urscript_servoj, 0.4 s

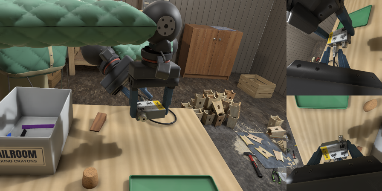R joints 95 24 -88 78 -88 94 82, 912 -42 107, 3 -2 -100, -45 -89 0, 75. L joints 80 27 -81 110 18 -93 -153, 862 -9 106, 89 12 -45, -29 -59 -75, 25. Torso joints 522. Camera 1194 -401 372, -58 68 -44, 72 69 10
servoj([1.6650, 0.4114, -1.5400, 1.3685, -1.5420, 1.6484, 1.4293]) # right
rq_move(82) # right
servoj([1.3891, 0.4636, -1.4103, 1.9218, 0.3197, -1.6295, -2.6730]) # left
rq_move(197) # left
set_torso([0.522])

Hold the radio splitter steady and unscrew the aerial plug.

servoj([1.6668, 0.4105, -1.5387, 1.3679, -1.5398, 1.6504, 1.4302]) # right
rq_move(111) # right
servoj([1.4533, 0.4480, -1.5276, 1.9200, 0.2301, -1.6794, -2.7268]) # left
rq_move(233) # left
